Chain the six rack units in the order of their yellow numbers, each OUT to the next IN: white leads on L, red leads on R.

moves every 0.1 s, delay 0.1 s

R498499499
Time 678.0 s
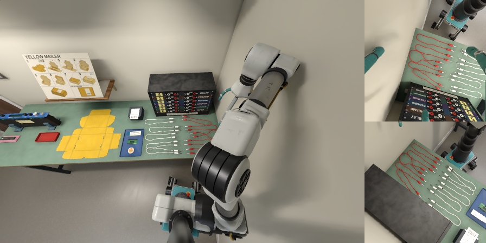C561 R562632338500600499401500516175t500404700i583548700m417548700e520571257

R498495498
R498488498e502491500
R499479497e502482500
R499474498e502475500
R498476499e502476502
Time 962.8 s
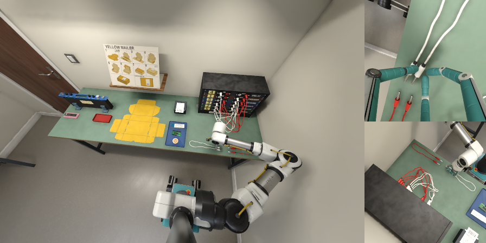C561 R573751335517598497527498596014t500478700i507505700m492504699e630660280

R494518502500501500500
R496515501
R497510500
hold
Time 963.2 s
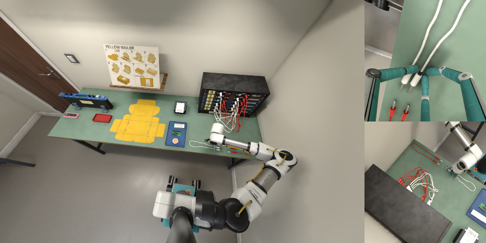C561 R572757335517598497528498596014t500478700i507505699m492504699e628663282

Ri501500501
Ri503500501
Ri504500501
Ri505501502
R499502499t500505500i497498501m504498500
R499502498
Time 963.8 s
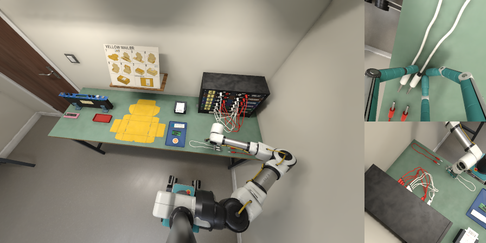C561 R572757336517598497528498596013t500478699i506504699m492504699e628664283

Rm504497500
Rt500505500i496497500m505497500
Rt500505500i496497500m506497499
Rt500505500m507497499
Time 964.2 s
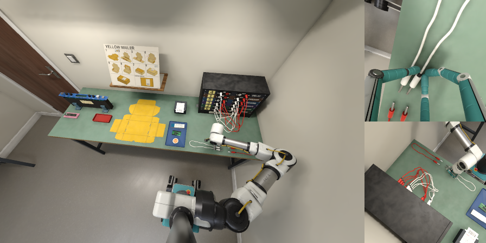C561 R572757336517598497528498596007t500482700i505504700m494503700e629664282

Rt500506500i495496500
R500503497t500501500
Ri494496499
Rt500511496i488492494m516491493
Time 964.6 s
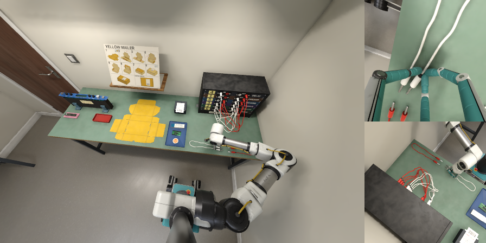C561 R572757336517598497528498596004t500486700i504503700m495502702e629664282

R500502497t500521492i477486488m527485486
R498498499499496500500t500528488i468481481m536480479
R494491502499491499500
R489480507498483499500t500526489i469483482e493487510
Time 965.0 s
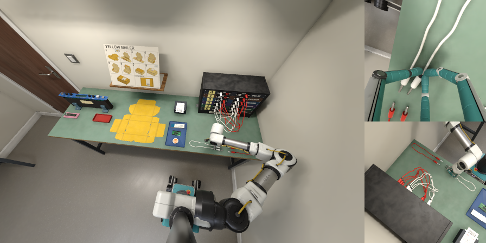C561 R572757336517598497528498596000t500488699i503501700m496502701e629664282

R483467513498476498500e489480516
R477455520496469497500t500519493i477487488m527485486
R472448526495463497500t500512496i485492493m519489491
R469442536495458496500
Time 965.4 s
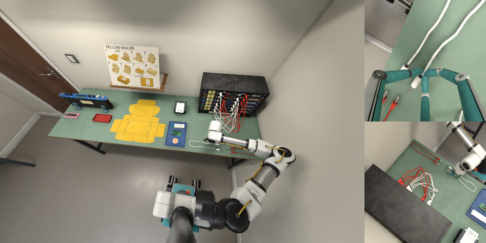C561 R568750340519598499505500600000t500488699i503501699m496502701e625659287

R467441544494456495500
R469442552494456494500e460468536
R471445559493457494500m519489491e458469534
R477449564493458494500e456473532
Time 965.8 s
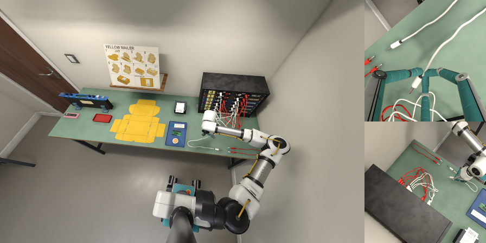C561 R559732353524597503460507591000t500488699i503501699m496503701e615650298

R483452567494460493500t500514496i483491493m520488490e456476528
R491455570494461493500t500516495i480489491m523486488
R502458570494461492500t500518493i477487489m526484486
R518465564493461492500t500521492i474486487m529483484
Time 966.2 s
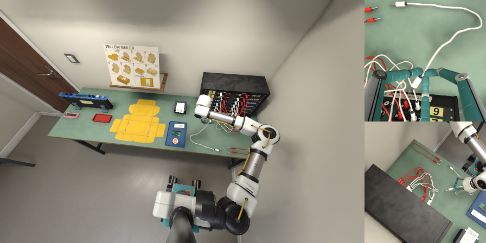C561 R554718371527596506429516568000t500488699i503501699m496503701e601641307

R533473556492461492500t500523490i472484484m532481481
R544482541493465492500t500525489i469483482m535479479
R547490527494470493500e507498496
R541495516496478494500e512499493
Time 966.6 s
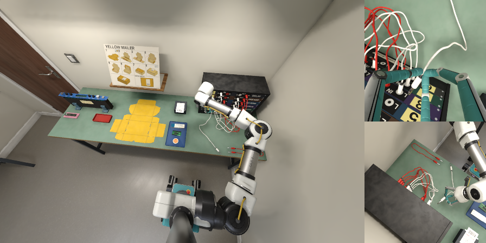C561 R560708392531594510409527532000t500489699i503502699m496503701e594639311

R533497509497484495500t500518494i477487489m527484486e511498493
R519498504t500512497i485491494m518489491
R509499501499495498500t500514495i482490492m522487489
Rt500517494i479488490m525485487
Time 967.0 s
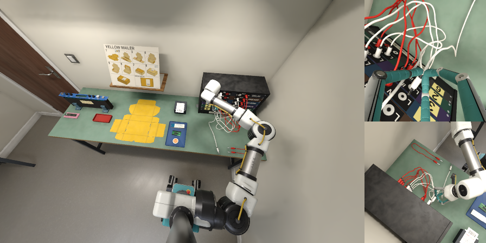C561 R574706398534593514406534507000t500488699i503501699m496503701e597638309

Rt500519493i476487488m528483485
Rt500522491i473485485m531482482
Rt500524490i470483483m533480480
Rt500525489i469482482m535479479
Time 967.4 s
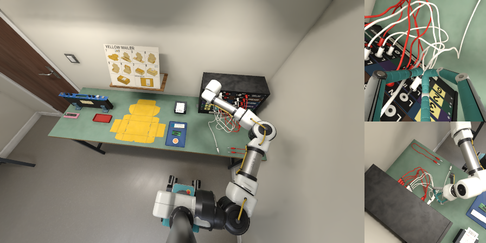C561 R575706398535593514406534505000t500488699i503502699m496503701e597638309

hold
hold
Rt500525490
hold
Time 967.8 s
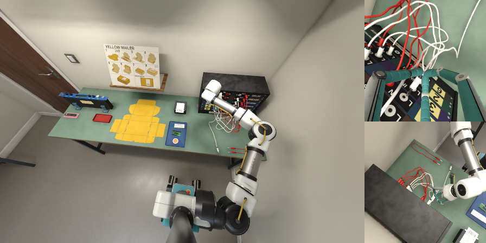C561 R575706398535593514406534505000t500489699i503501699m496502701e597638309

hold
hold
hold
hold
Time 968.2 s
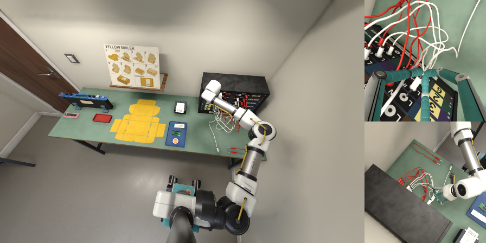C561 R575706398535593514406534505000t500489699i503501699m496502701e597638309

hold
hold
hold
hold
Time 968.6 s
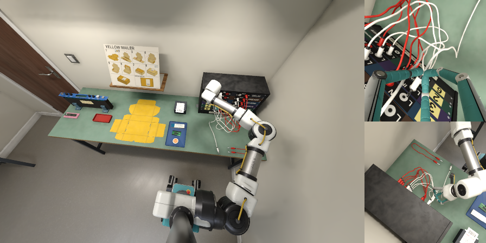C561 R575706398535593514406534505000t500489699i503501699m497502701e597638309

R500499504497504500500
R501499508493507500500
R501499511493507500500
R500499511
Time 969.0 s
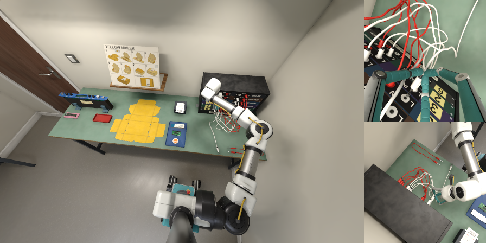C561 R575706400535593509406534507000t500489699i503501699m497502701e594638311

R500498510
R501498509t500518494i477487489m526485486
Rt500511497i485492494m518489491
hold
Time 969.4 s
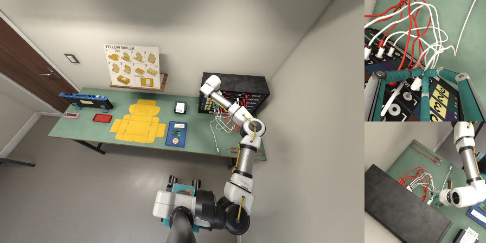C561 R576706403535594505407535509000t500489699i503501699m496502701e588639314

hold
Rt500512496
R498498499
hold
hold
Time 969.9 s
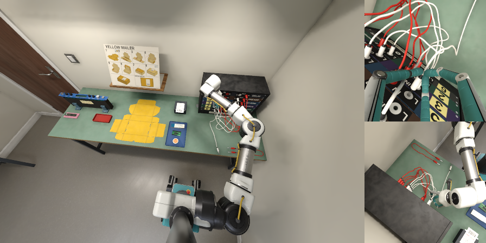C561 R576707403535593505407535509000t500489699i503501699m496503702e587639314

hold
R498498499
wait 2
R499498504499500500500
R500498508
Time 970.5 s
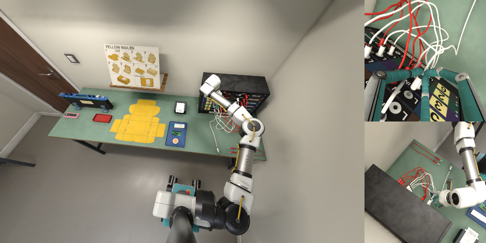C561 R576706403535593505407535509000t500489699i503501699m496503702e587639314

R500498508505499500500
R500499505512496499500t500513496i483491493m520488490
R501499500520493498500t500516495i480489491m523486488
R501500495526491497500t500518493i477487488m526484485
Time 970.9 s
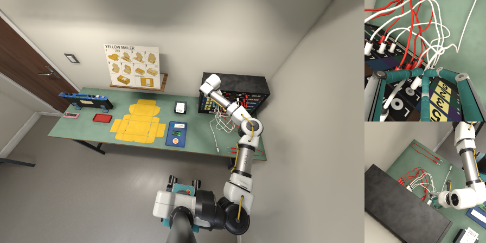C561 R576706406535593509407535509000t500489699i503501699m496503702e587640314

R499500493530489497500t500520492i475486487m529482483e560503465
R498502493532488497500t500523491i472484485m532480481
R498502493533488498500t500525490i469482483m534479479
R498503493533488498500
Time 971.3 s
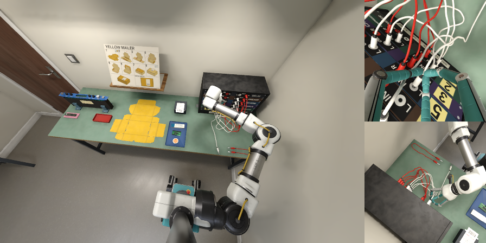C561 R577706407537585539407536510000t500489699i503501699m497503701e605640305

R498504494533488498500i469483483
R498504494533488497500
R498505495533487497500
R499505496533487497500
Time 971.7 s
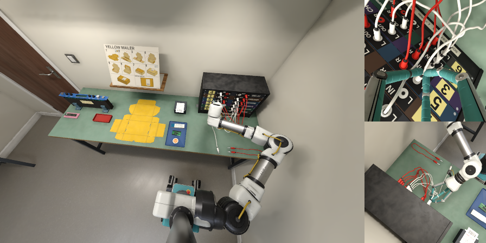C561 R576707407532564569407535511000t500489699i503501699m498504701e618648295

R499506497533487497500e525542469
R499506498533488497500e519540473
R499505499531489496500t500521492i474486487m528481484
R499505500527490496500t500515494i480490491m521485488
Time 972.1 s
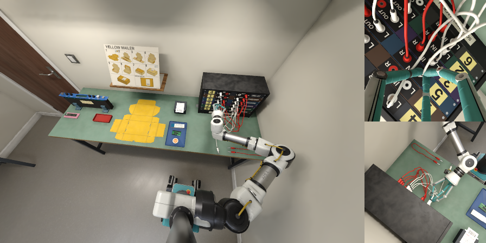C561 R576707407524535590407534512000t500489699i503501699m498504701e626661286

R498503503519492497500t500510497i487494495m515489492
R498500506t500507498i490496497m512491494
R499498510
R500497513t500509497i489495496
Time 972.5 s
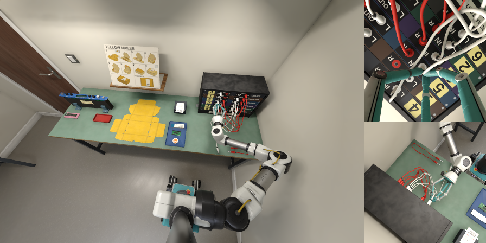C561 R575707407518514597407535512000t500488699i503500699m497503701e628669282

R501497516t500510497i488494496m516490493
R501497519t500511497i487493495m517489492
R502497520t500512497i485492495m518488491
R502497519t500514496i482492493m519487490
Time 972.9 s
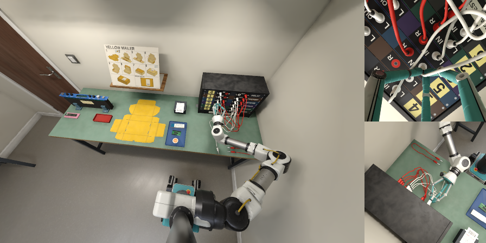C560 R575708410516512598407535511002t500487699i504501699m497504701e627670284

Rt500515495i481491492m520486489
Rt500516495i480490492m521485489
Rt500517494i478490491m522484488
Rt500518494i477489490m524484487
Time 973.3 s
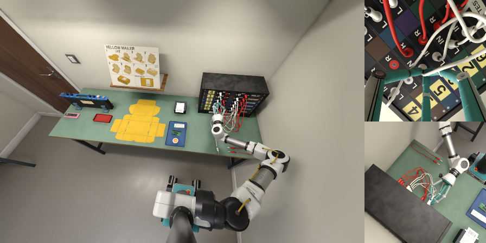C560 R576708412516512598407535511002t500487699i505501699m498504701e627670285

Rt500519493i476488489m525483486
Rt500520493i474487488m526482485
R500497506t500518494i477489490m523484487
R499497499t500511497i489496495m510491493
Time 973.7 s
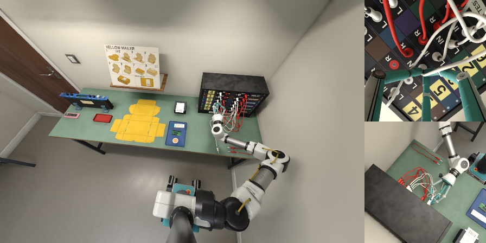C560 R576708412516512598407534511002t500488699i505501698m498504701e627670285

R497495492498501500500t500502500i502503500m496500498
R494493486495502501500t500498501i507506501m490502499e505491495
R488488480489504502500i508506502e503484499
R482483477483506502500i506504501e499474506
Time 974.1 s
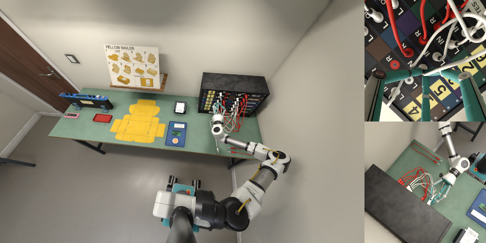C561 R576707410517513598407535512004t500487699i506503699m496504699e627669282

R478482479481508507500i502501500m498501500
R476483484483509514500
R474488488486512524500
R471491490488516532500
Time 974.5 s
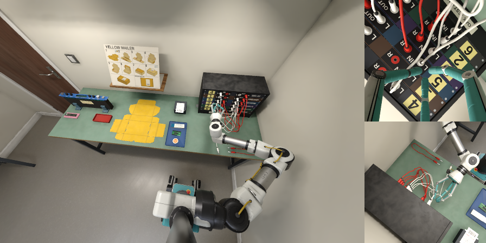C561 R571703403522532592405530513015t500486700i512507699m488506700e626662285

R471497487488521538500e484497519
R474505480488525541500e487501515
R482512471488528541500e494505507
R491518462489531541500
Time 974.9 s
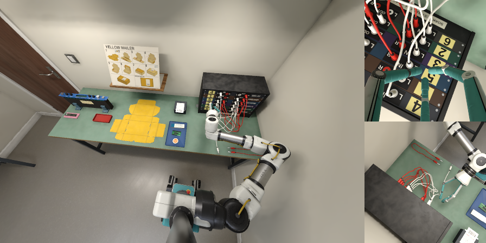C561 R562704399524552582405496530015t500486700i512507699m488507700e622661291

R499522456489534539500
R505524452489536538500
R510526450489538535500
R513527449488540533500e514514480
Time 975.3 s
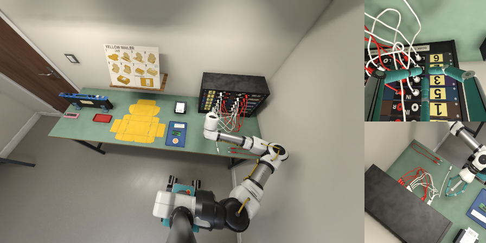C561 R561710387523569569426466558015t500486700i512507699m488507700e622665290

R514527449488542531500e514512479
R515527449488544529500e515511477
R516528450488545526500e514513477
R517529451488547524500e514512476
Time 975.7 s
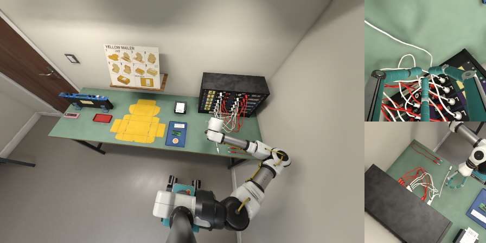C561 R565722368520586547480456588015t500486700i512507699m488507700e627669284

R518529453487548521500
R517529455487549519500
R517529457486549516500
R516530459486550513500
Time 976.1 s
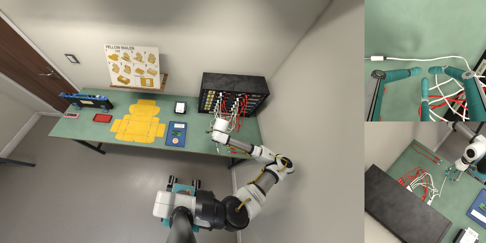C561 R571732352515595526537471588015t500486700i512507699m488507700e631673277

R515529463486550510500
R514529467485550508500e506506486
R512526472486547505500
R509523479487542503500
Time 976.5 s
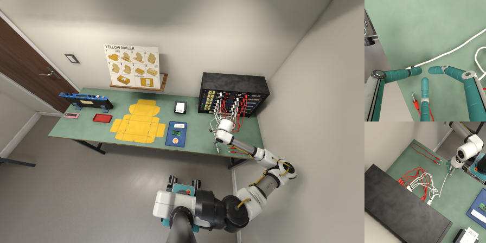C561 R576742338510599503581490558015t500486700i512507699m488507700e633677271

R506518485489535501500
R503513492491527500500
R501508496493519500500
hold
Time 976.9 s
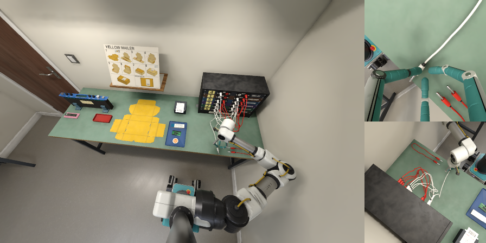C561 R578749332505599487598498521015t500486700i512507699m488507700e633678270

hold
hold
hold
hold
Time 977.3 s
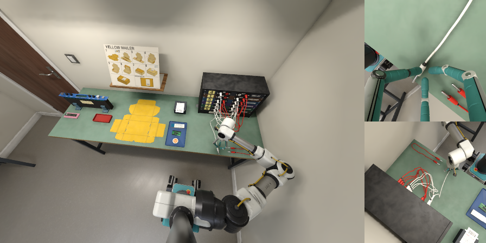C561 R578750331503598483599499512015t500486700i512507699m488507700e632679271

R499499499
hold
R500500499
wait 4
Rt500492500i495497500m505498500
hold
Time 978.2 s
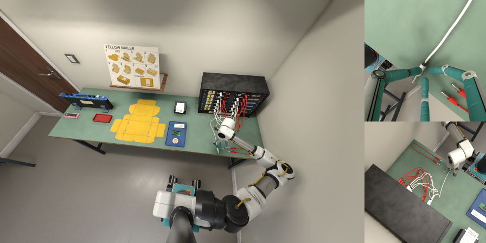C561 R578750331503598483599499512015t500486700i512507699m488506700e632679271

Ri496498500m504498500
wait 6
R499504502500501499500
R499510505
R499516506
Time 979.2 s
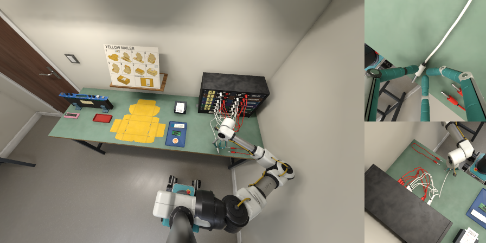C561 R578750331503598483599499512014t500478700i508504699m493504700e632679271

R499519506
R499518505
R499515502
R499510501
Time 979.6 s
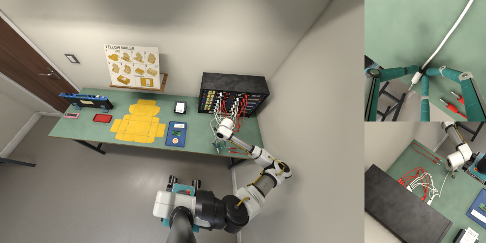C561 R578756333504598482599498511014t500478700i508504699m493504700e630682272

hold
Ri501500501
Rt500499500
Ri502500502
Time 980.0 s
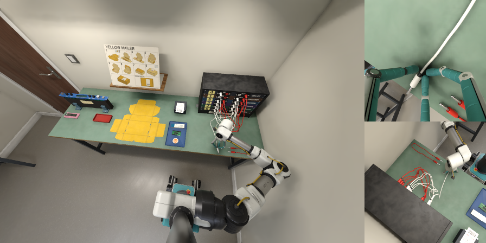C561 R578758334504598483599498511013t500478699i507504699m493504700e630683273

Rt500498501i504500503
Rt500504501i497498501m504497500
R498502498t500504500
Rt500506500i496497500m505497500
R498503498t500506500
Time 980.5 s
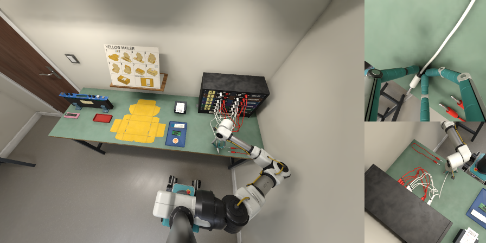C561 R579758334504599483599498511009t500481700i505504700m494502700e631683273

Rt500505500
Rt500506500
Rt500507500
Ri495495500m507497499
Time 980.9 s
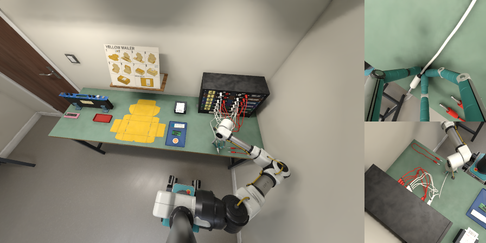C561 R578758334504599483599498511006t500484700i504504700m494502701e630683273

Rt500507499
Rt500508499
Rt500505498i496497498m507497497
Rt500515494i484490492m519491491
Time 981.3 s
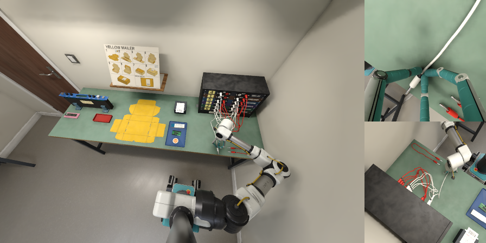C561 R578758335504599483599498511003t500486701i504503701m495502702e631683273

Rt500524490i473484485m530484484
Rt500529488i467480481m536480479
hold
hold
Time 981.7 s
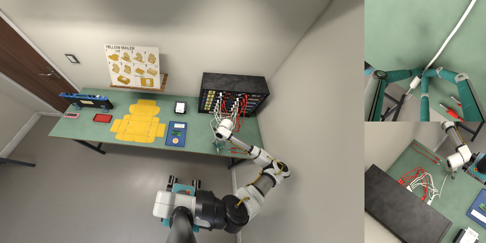C561 R578758334504599483599498511000t500488699i503501700m496501701e630683273

hold
Rt500527489
hold
hold
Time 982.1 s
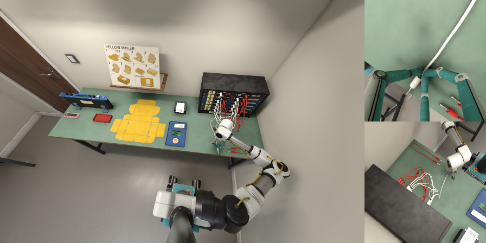C561 R578758334504598483599498511000t500489699i503501700m496501701e630683273

hold
hold
hold
hold
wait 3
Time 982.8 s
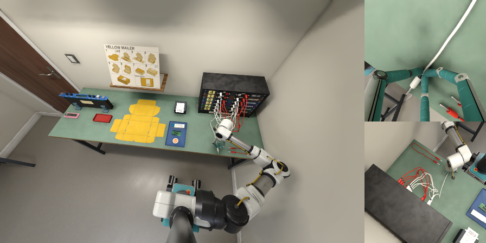C561 R578758334504598483599498511000t500489699i503502700m496501701e630683273

hold
hold
hold
hold
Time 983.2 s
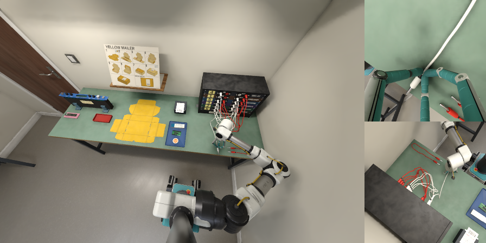C561 R578758334504598483599498511000t500489699i503502700m496502701e630683273

hold
hold
hold
hold
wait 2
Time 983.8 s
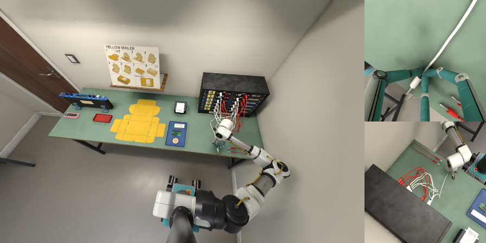C561 R578758334504598483599498511000t500489699i503502700m496502701e630683273

hold
hold
hold
hold
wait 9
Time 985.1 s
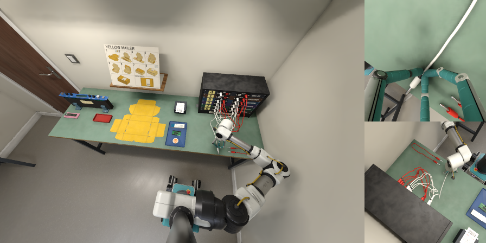C561 R578758334504598483599498511000t500489699i503502700m496502701e630683273

hold
hold
hold
hold
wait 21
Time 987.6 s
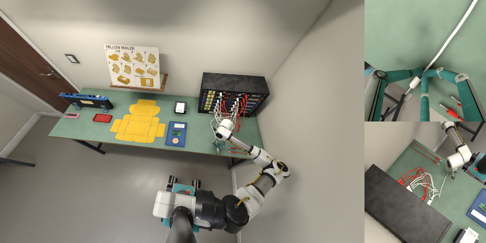C561 R578758334504598483599498511000t500489699i502502700m496501701e630683273

hold
R500496499502496501500
R502488501504492502500
R506475504507485502500
R510461509509479502500t500520493i476485488m527485486
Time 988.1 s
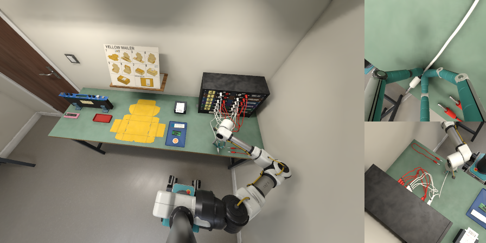C561 R579757334504599485599499516000t500489699i502502700m496501701e631682272

R512447514511472501500t500513496i484490493m519490491e513474488
R513438519512466500500
R511429525512460498500
R507425529510456496500
